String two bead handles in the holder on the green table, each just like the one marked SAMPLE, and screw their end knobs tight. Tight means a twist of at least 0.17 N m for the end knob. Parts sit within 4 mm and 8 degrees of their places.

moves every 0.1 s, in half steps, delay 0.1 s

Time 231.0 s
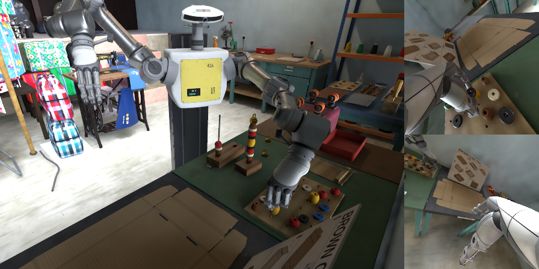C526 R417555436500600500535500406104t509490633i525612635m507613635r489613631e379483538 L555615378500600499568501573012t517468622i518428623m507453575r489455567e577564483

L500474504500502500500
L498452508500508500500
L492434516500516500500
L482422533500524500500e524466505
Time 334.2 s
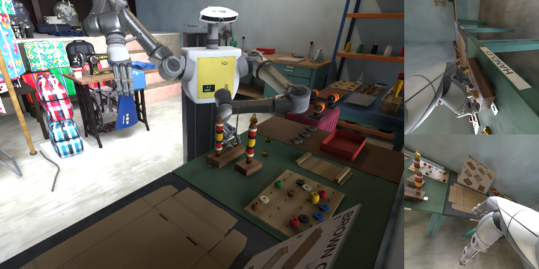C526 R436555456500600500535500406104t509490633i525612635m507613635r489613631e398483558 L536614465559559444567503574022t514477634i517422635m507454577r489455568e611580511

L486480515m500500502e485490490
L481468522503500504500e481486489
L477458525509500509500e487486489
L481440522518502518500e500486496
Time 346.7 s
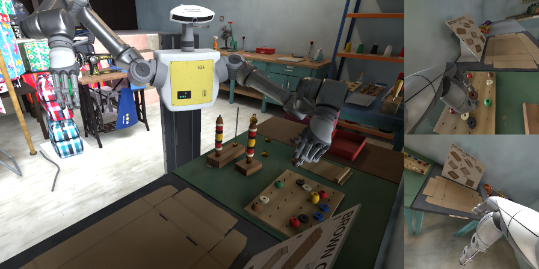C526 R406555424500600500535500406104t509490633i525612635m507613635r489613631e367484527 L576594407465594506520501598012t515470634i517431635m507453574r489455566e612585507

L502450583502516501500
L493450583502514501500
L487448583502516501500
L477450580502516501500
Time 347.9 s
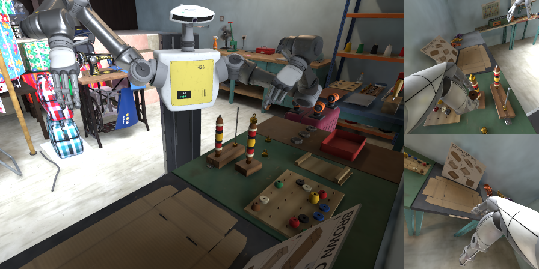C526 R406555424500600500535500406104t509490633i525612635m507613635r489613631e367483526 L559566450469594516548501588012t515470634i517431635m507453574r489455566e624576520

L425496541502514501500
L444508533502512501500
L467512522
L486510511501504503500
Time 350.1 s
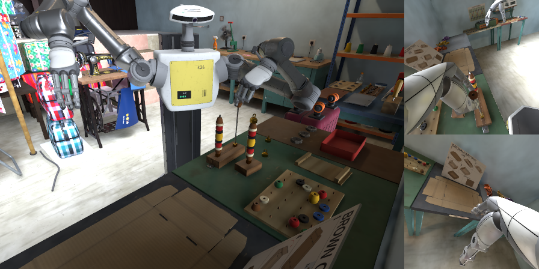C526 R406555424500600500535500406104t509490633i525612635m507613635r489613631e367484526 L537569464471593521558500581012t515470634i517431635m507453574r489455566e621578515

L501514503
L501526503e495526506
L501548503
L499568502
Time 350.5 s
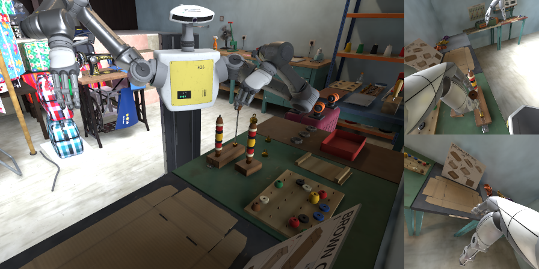C526 R405555424500600500535500406104t509490633i525612635m507613635r489613631e367483526 L537573464471593521558500581011t515470634i517432635m507453574r489455566e621581517

L500584504
L500592504
L501592503
L501586503e486562538
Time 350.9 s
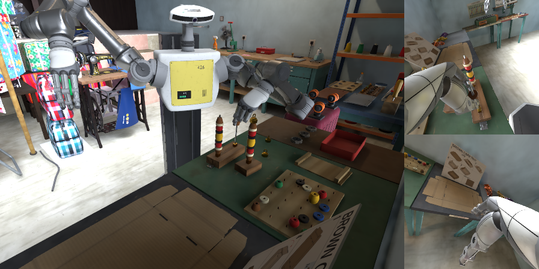C526 R406555424500600500535500406104t509490633i525612635m507613635r489613631e367484526 L537588464471593521558500581011t515469634i517432635m507453574r489455566e620593523

L501568503
L498550504
L499534502
L501526503
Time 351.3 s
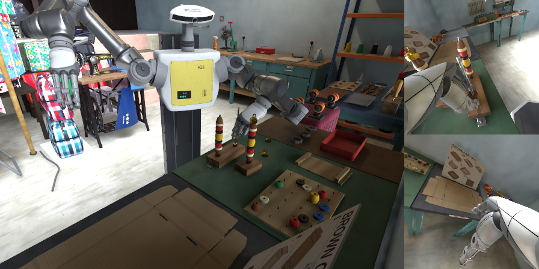C526 R406555424500600500535500406104t509490633i525612635m507613635r489613631e367483526 L537604464471593521558500581011t515469634i517432635m507453574r489455566e617603530

L501514503
hold
hold
hold
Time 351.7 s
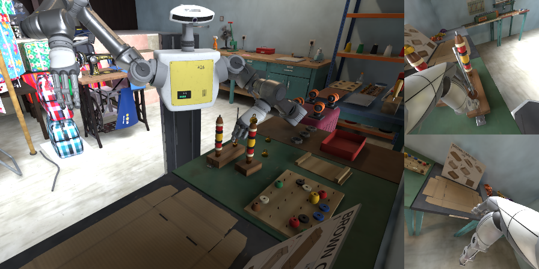C526 R406555424500600500535500406104t509490633i525612635m507613635r489613631e367483526 L537607464471593521558500581011t515469634i517432635m507453574r489455566e617605532

Lt500498500i500501500r500500499
Lt499506502i499490502m500500501
Lt496519503i498472502m500500502r500500501
Lt494534501i499469501m500501504r500501504
Lt495534498i500469498m500501504r500501506
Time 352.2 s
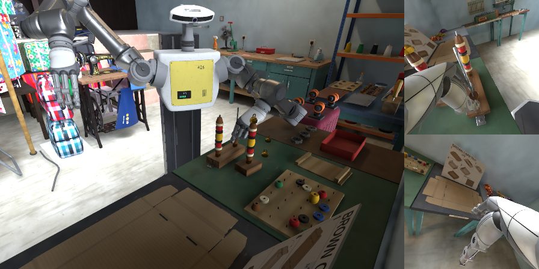C526 R406555424500600500535500406104t509490633i525612635m507613635r489613631e367483526 L537607464471593521558500581022t514475636i516421637m507453574r489455565e617605532

Li501480496m500500505
Lt499511497i501488497
hold
hold
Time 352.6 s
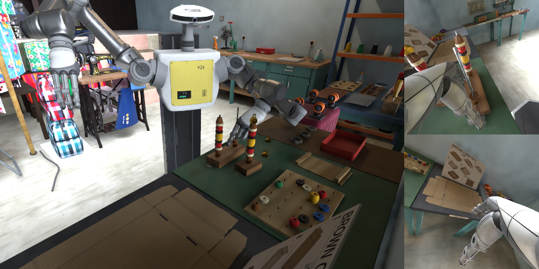C526 R406555424500600500535500406104t509490633i525612635m507613635r489613631e367483526 L537607464471593521558500581069t509508634i516391635m507454579r489457571e617605532

L512498494t501495501i500508502
L521498488t502491501i500512501
L529496481t502488501i500514501
L537492478498500499500t502489500i500511499
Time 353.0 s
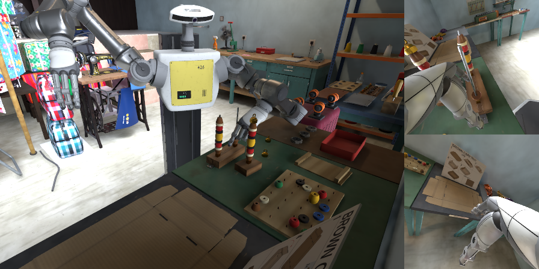C526 R406555424500600500535500406104t509490633i525612635m507613635r489613631e367483526 L539607463471593521558500581065t509505634i516395636m507453581r489456571e617604532

L551484476495504496500t502490498i500510496
L565478476494508495500t502490494i500510492
L584476474493512492500t503490492i500510490
L594482470491514491500t503490490i500510492e518468504
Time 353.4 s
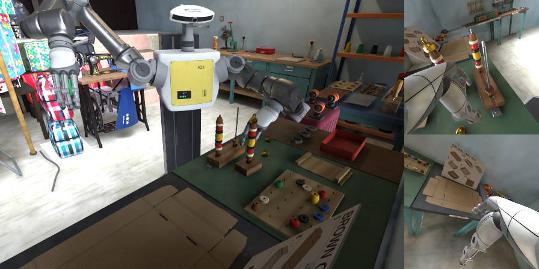C526 R406555424500600500535500406104t509490633i525612635m507613635r489613631e367483526 L549604458473594519560501580043t512491632i517410632m507453581r489456571e620600532

L600486462489514490500t502490493i500510496e512472497
L598490454489512490500t502491496i500504498
L590490441489512490500i500503500
L581494432492514489500t499503503i501502499m500500499r500500499
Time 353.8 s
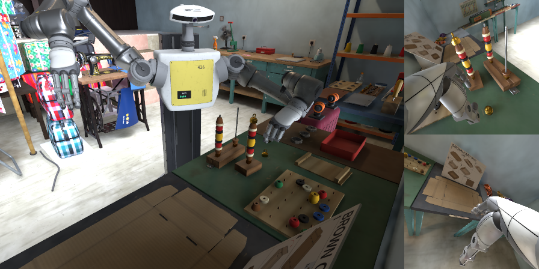C526 R406555424500600500535500406104t509490633i525612635m507613635r489613631e367483526 L569602449481597515568502573025t515479622i517422624m507453581r489456571e623593532

L569496420490514489500i501503499m500500497r500500497
L558500412490512489500t499504500i500501500m499500500r500500501
L544500404490512489500t501498498r500500501
L531504398490512489500m500500502
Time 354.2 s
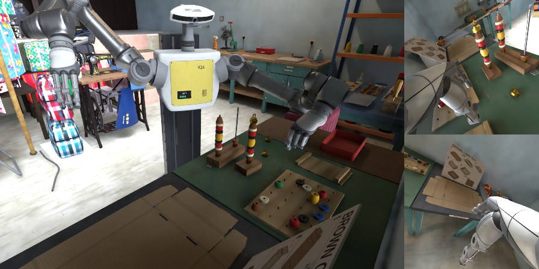C526 R406555424500600500535500406104t509490633i525612635m507613635r489613631e367483526 L585601433488599510575502566026t514481625i518424623m507453579r489457570e621587521

L517508395487514489500t501496499
L507516397487512489500t500499500
L502526408490512489500t500497499i500503499m500500498r500500498
L501534425490510489500t500499500i500500501m500499500r500500501
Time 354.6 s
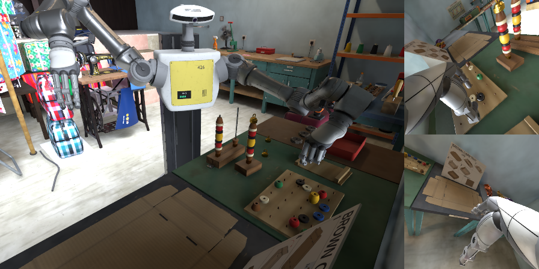C526 R406555424500600500535500406104t509490633i525612635m507613635r489613631e367483527 L590603411494600505581502558023t515478622i517423624m507453580r489457571e611580504

L501534452491506491500t500498500i500501500m499500500r500500501
L502526477494504495500i500499500m500500501r500500501
L503514495t500499500
L500504500t500499500i500499500
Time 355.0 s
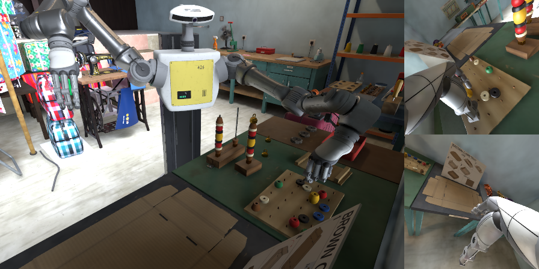C526 R405555424500600500535500406104t509490633i525612635m507613635r489613631e367483527 L591610400499600501584501554021t515476622i517424624m506453580r489457572e604577495

hold
hold
hold
hold
hold
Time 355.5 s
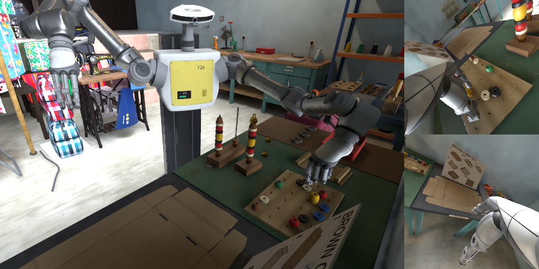C526 R406555424500600500535500406104t509490633i525612635m507613635r489613631e367483527 L591611399500600500585500553021t515475622i517424623m507453580r489457571e603577494

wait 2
L496502509
L492508516
L490524522
L490536522
L492540516
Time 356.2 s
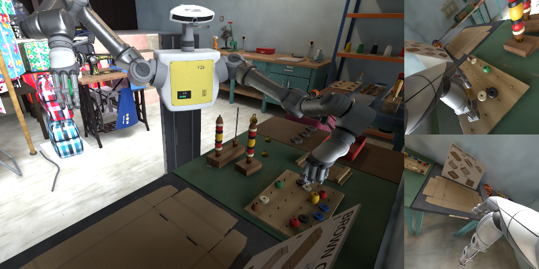C526 R406555424500600500535500406104t509490633i525612635m507613635r489613631e367483527 L589613402500600500585500553021t515475622i517424623m507453580r489457571e605580497

L498536508
L500528504
L500520504
L499510502
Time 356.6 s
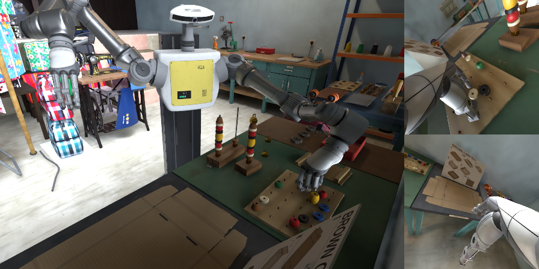C526 R406555424500600500535500406104t509490633i525612635m507613635r489613631e367483527 L588621403500600500585500553021t515475622i517424623m507453580r489457571e605585499

hold
hold
L501506503
Lt500498500i500501501
Lt501495500i501504501
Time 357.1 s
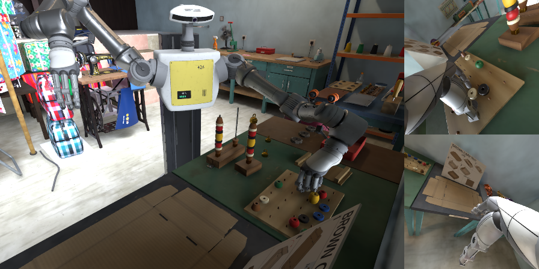C526 R405555424500600500535500406104t509490633i525612635m507613635r489613631e367483526 L588621403500600500584501554021t515475622i517424623m507453580r489457571e605586499

hold
Lt501495500i501504500
L502506505500500500500t501496500i500504500
Lt501496500i500504500
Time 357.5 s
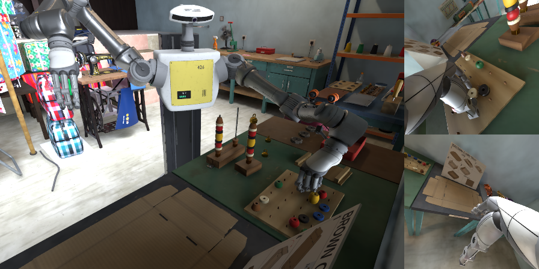C526 R405555424500600500535500406104t509490633i525612635m507613635r489613631e367483526 L588621403499600499585501553015t516471622i518426623m507453580r489457571e605586499

Lt501496501i500504501
Lt500499500i500501500m500500499r500500499
L501504503m500500497r500500498
L501494503t500498499i500503499r500500497
L501480503m500500497r500500497
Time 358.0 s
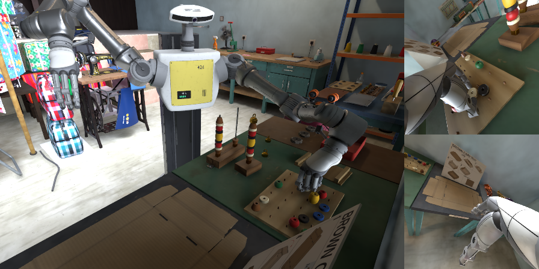C526 R405555424500600500535500406104t509490633i525612635m507613635r489613631e367483526 L588621403499600499584501554012t517468622i518428623m507453580r489456571e605586500

L501472503
L502472501
L501472489
L499470475
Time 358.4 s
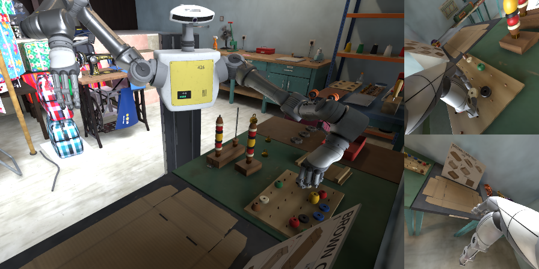C526 R406555424500600500535500406104t509490633i525612635m507613635r489613631e367483527 L588617403499600499585501553012t517469622i518428623m507453576r489456568e605584499

L497474456
L496482445
L496490447
L496498458
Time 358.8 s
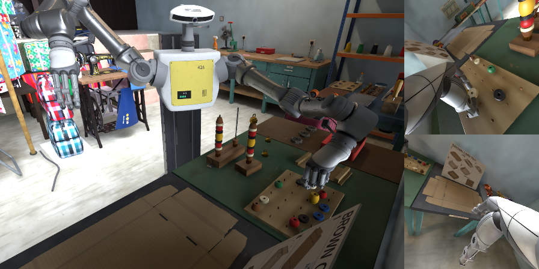C526 R406555424500600500535500406104t509490633i525612635m507613635r489613631e367483527 L588613397499600500585501553012t517469622i518428623m507453576r489456568e599576490

L500504478
L501508494
L501510503
L500510504
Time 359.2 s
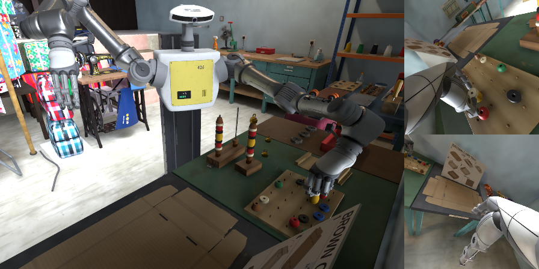C526 R405555424500600500535500406104t509490633i525612635m507613635r489613631e367483527 L587614389499600500585501553012t517469622i518428623m507453576r489456568e591570484

hold
hold
hold
hold
